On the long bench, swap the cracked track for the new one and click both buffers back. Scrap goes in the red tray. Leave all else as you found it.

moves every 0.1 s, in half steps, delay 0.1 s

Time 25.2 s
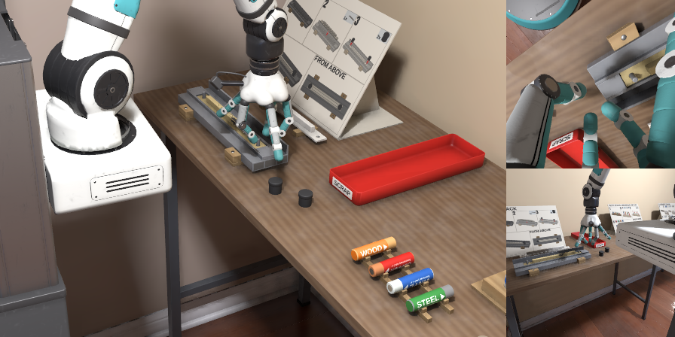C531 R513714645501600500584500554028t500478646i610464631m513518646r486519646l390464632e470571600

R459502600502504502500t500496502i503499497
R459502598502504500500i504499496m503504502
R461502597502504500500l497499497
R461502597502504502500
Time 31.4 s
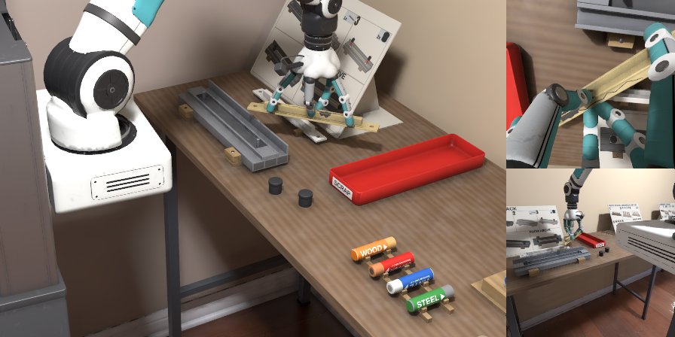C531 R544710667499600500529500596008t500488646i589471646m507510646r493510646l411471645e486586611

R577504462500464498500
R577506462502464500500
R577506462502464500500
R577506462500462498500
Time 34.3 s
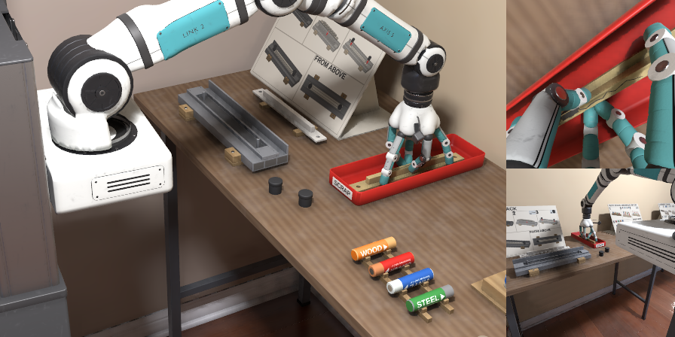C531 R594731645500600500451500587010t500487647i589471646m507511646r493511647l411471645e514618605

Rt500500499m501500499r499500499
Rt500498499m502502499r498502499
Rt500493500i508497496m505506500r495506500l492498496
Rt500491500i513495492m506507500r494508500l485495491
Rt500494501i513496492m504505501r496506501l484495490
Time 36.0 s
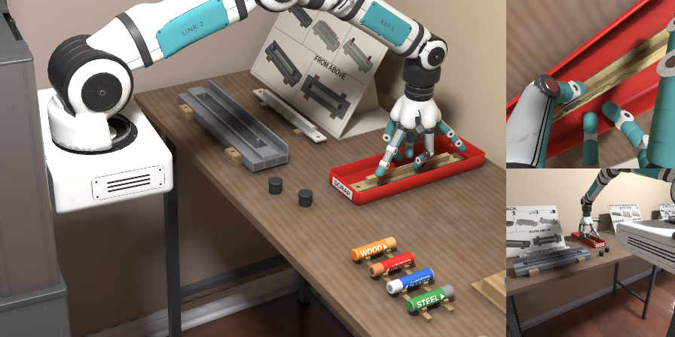C531 R594726645500600500451500587030t500477647i611464630m513518646r486519647l388464629e513615604

R478450513500530500500
R463462525500536500500
R449474536500538500500
R436486545500538502500i503499497
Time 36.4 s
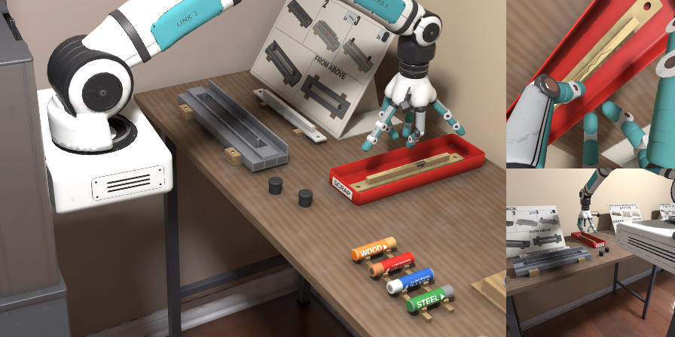C531 R589715648500600500471500596030t500477647i611464631m513518646r486519647l388464629e509606605

R433494548500538502500
R433496548500538500500
R435496548500536500500
R435498550500536500500
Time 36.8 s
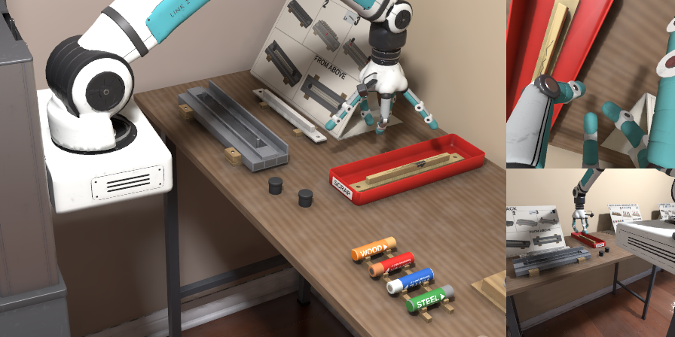C531 R575713659500600500500500600030t500477647i612464630m513518646r486519647l388464629e502600609

R438498551500538502500
R438498553502538502500
R440498553502538500500
R441496556500538500500
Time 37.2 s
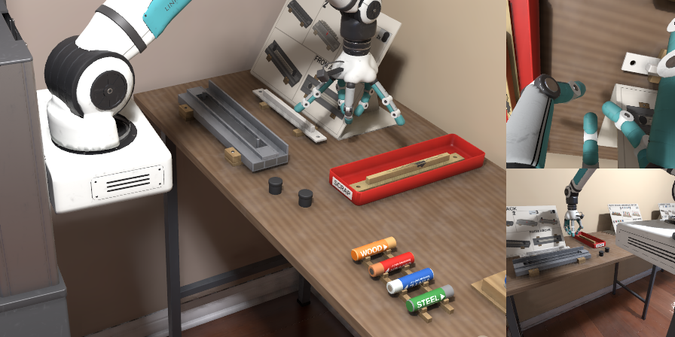C531 R562714670500600500528500596030t500477647i612464630m513518646r486519647l388464629e495597614

R443496558500538502500
R446498559500538502500
R448498561500538500500
R449498563500538500500
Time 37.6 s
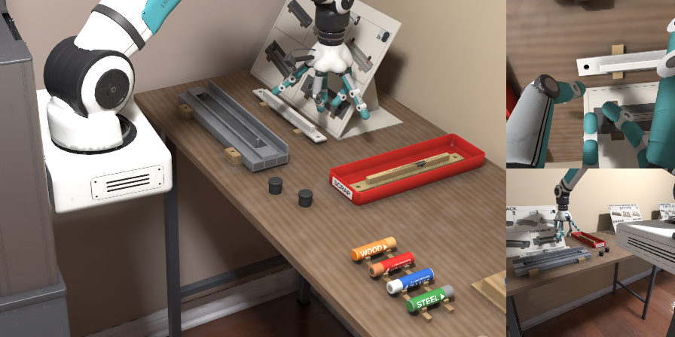C531 R549713684500600500555500584030t500477647i612464630m513518646r486519647l388464629e490597620

R447500563502536500500
R447500565502536500500
R450506561500538500500
R457516553500536500500
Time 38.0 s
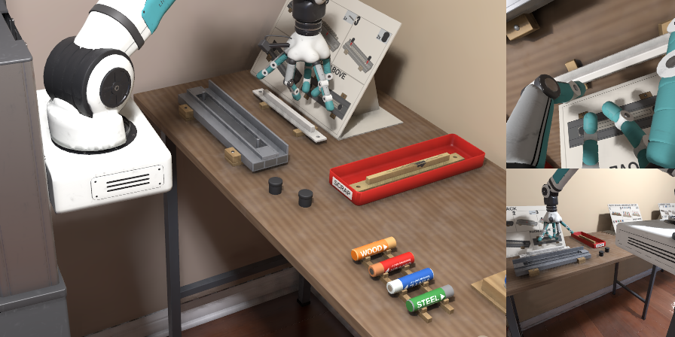C531 R538714698500600500576500565030t500477647i612464630m513518646r486519647l388464629e485600627

R470526538502524502500
R482528520502512502500
R491518506502506500500
hold
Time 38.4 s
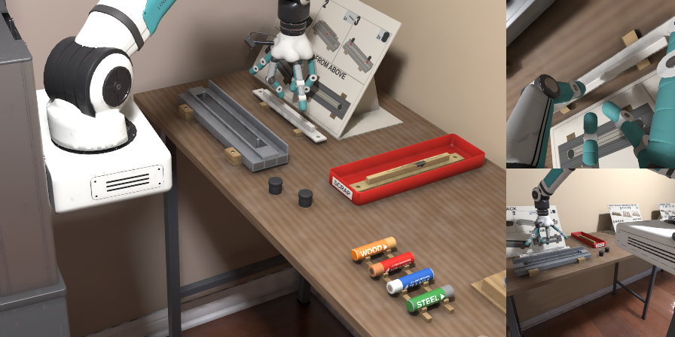C531 R531719707500600500587501549030t500477647i612464630m513518646r486519647l388464629e483606633

hold
hold
R502518498
R502538498
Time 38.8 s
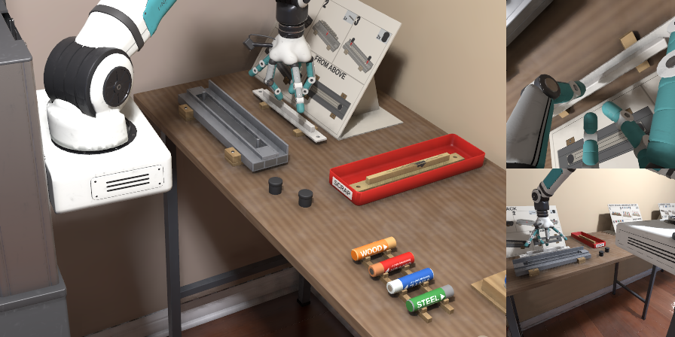C531 R531720708500600500588500548030t500477647i612464630m513518646r486519647l388464629e482606633

R500542498
R500532498
R499516496
R499504496
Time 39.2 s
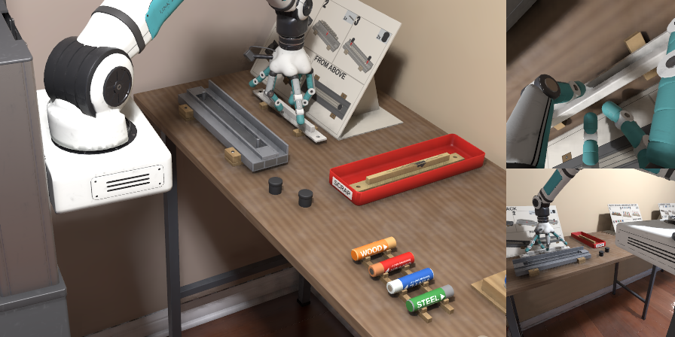C531 R531728708500600500587500548030t500477647i612464630m513518646r486519647l388464629e484611635

hold
hold
Rt500504500i501499499m498498500r502497500
Rt500508500m496495500r504494500
Rt500510500m494492500r506492500
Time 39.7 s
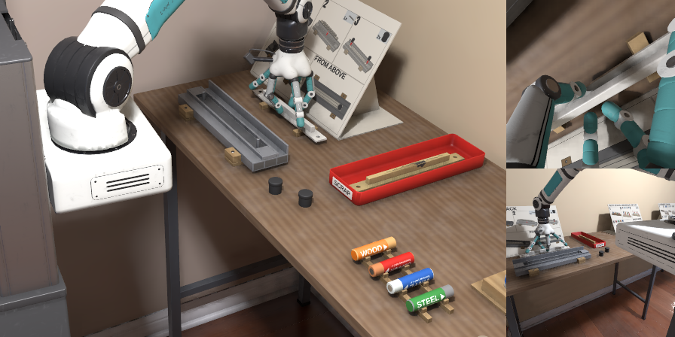C531 R531729708500600500587500548027t500479647i612464630m513518646r487518647l388464629e484611635

Rt500506500m494492500r504495500
Rt500506500m497496500r504495500
Rt500505497m498497497r503496497
Rt500516490i498501502m493489492r508489492l504501504
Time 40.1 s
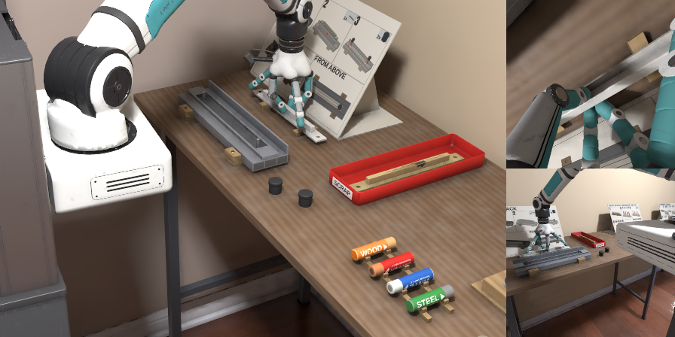C531 R531729708500600500587500548012t500487648i613463629m508512647r492512648l388464629e484611635

Rt500523483i494502505m488483486r512483486l506502505
Ri493503506m489483487l506502505
Rt500524482i494502505m488481485r512481485l506502505
Rt500524482i494502505l506502505
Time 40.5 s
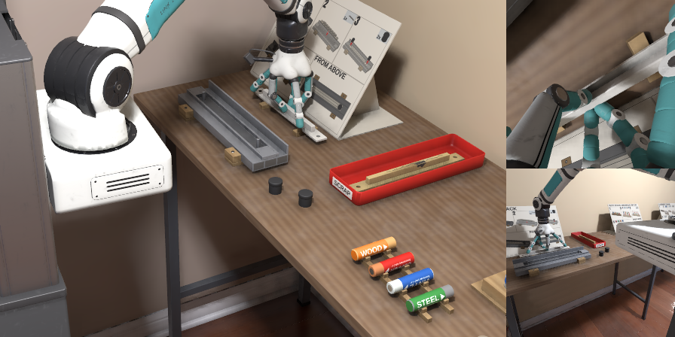C531 R531729708500600500587500549008t500489646i607465635m507511646r493511646l393465634e484611635

Ri494502505m488480485r512480485l506502504
Ri494502504l506502504
R497488497l506502504
R497474497l507502504
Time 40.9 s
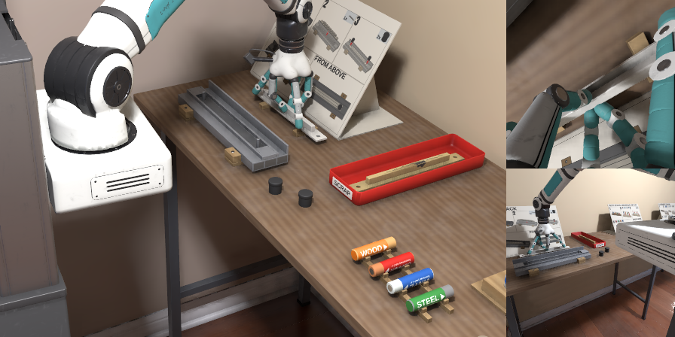C531 R531729708500600500587500548008t500489645i600468640m507511645r494511646l400468640e484611635

R495456495i496501502l507502504
R486436491i495502503r511480485
R469432482i494502503l504501502
R451444472
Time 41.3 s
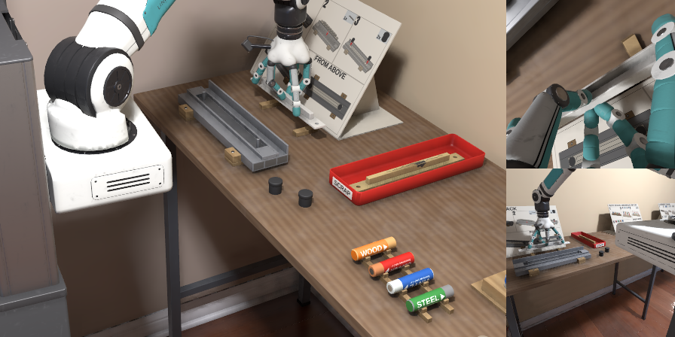C531 R529718707500600501587500549008t500489645i595469642m506511645r493511646l407470644e482605633

R438466463i496501502m489480485l503501501
R431482460
R427494459
R427496457
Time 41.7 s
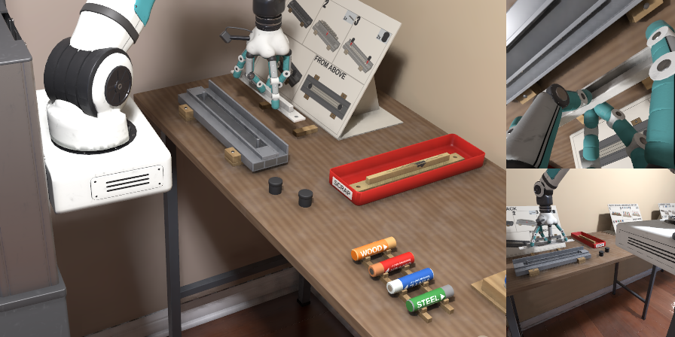C531 R515712699500600501587499548008t500489646i591471645m507511645r493511646l411471645e475592627

R429500457i498501500
R429502459
R439510465
R460518476
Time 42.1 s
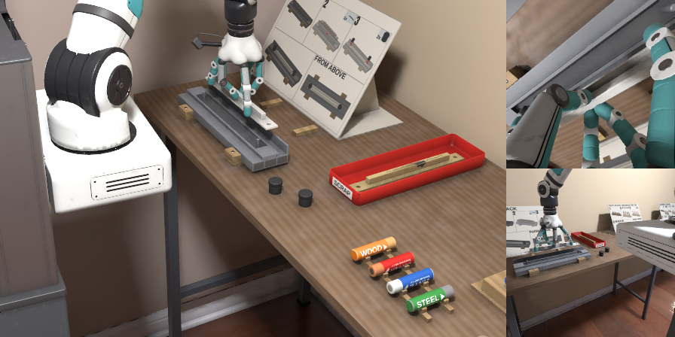C531 R500713690500600501587499548008t500489646i588471645m507511645r493511646l411471645e467583622

R480518486
R492508494
hold
Rm490479485r510480485
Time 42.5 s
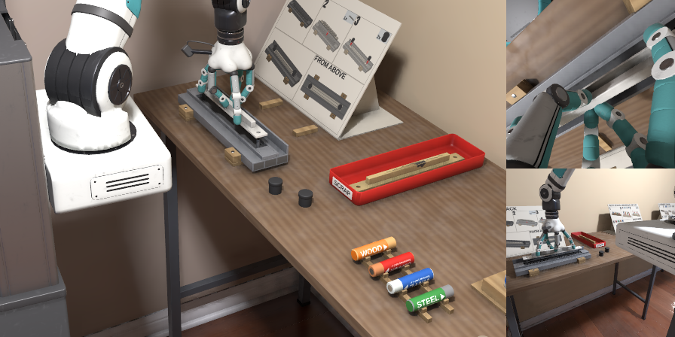C531 R496717688500600500587500548008t500489646i588472645m507511645r493511646l411471645e465582622

hold
R500500498
R500506498
R500510498
R497512497
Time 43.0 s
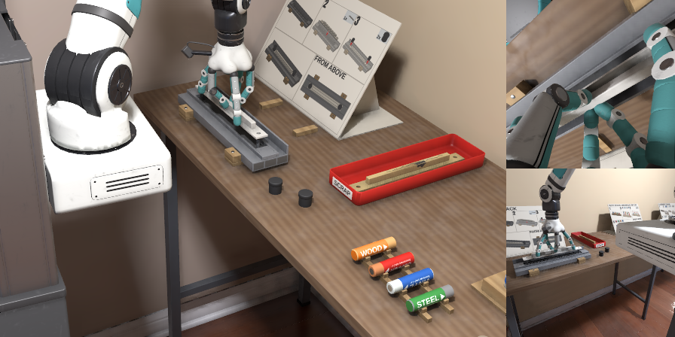C531 R496718688500600500587500549008t500489646i588472645m507510645r493510646l411471645e465583622

R497512497
R499512496
R500508498
hold
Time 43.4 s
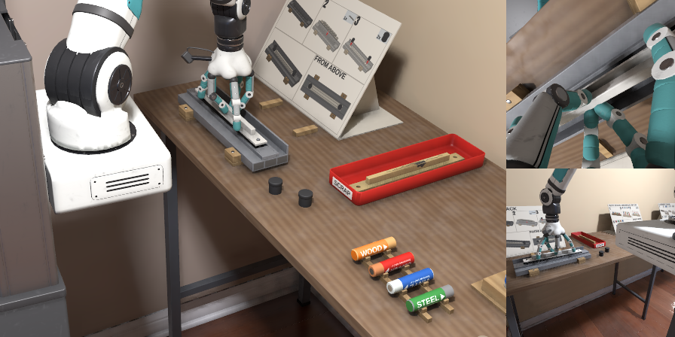C531 R496721688500600500587500549008t500489646i588472645m507510645r493511646l411471645e466584624

hold
hold
R500506498
R500514498
R500516498
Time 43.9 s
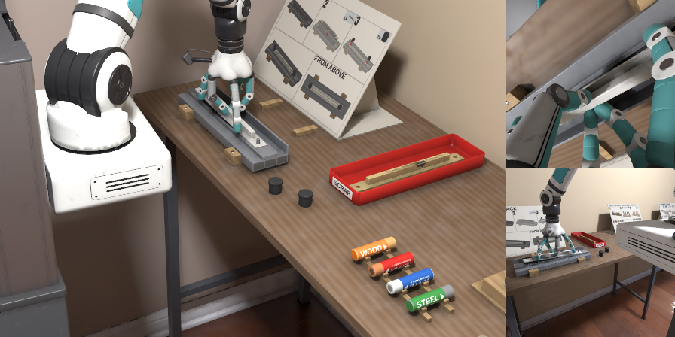C531 R496722688500600500587500549008t500489646i588472645m507510645r493510646l411471645e466585624

R498514498t500525481m491479484r509479485
R499508496
hold
R499498496
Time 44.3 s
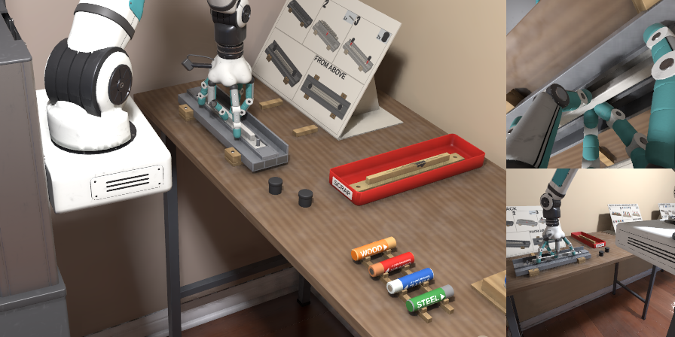C531 R496725688500600500587500549008t500489646i588472645m507510645r493510645l411471645e467586626

hold
Rt500519487m492484490r508485490
Rt500507496m498494497r502494497
Rt500499500m501500500r499500500
hold
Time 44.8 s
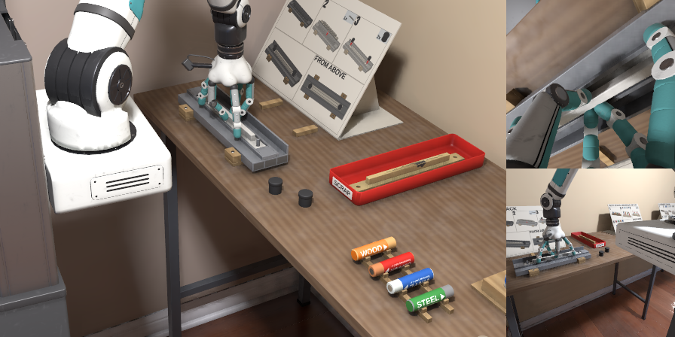C531 R496725688500600500587500549009t500488646i588472645m507511646r493511646l411471645e467586626

Rm500500499r500500499
Rt500500499m501500499r500500499
Rt500497500i504499498m502502500r498502500l496499498
Rt500492500i510497495m505506500r495506500l489497494
Rt500489500i517494490m507508500r493508500l484495491
Rt500488501m505505501r495506501l485495490
